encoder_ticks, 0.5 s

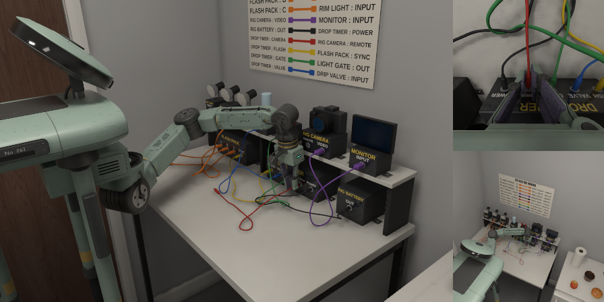R joints -32 106 80 96 -99 -95 -67, 741 -163 55, 15 1 -99, -2 100 0, 9. Torso joints 574. Base. Camera -32 -965 630, 50 78 -37, 83 -56 -6
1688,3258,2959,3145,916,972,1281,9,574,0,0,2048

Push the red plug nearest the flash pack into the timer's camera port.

1685,3260,2965,3149,947,994,1282,0,574,0,0,2048
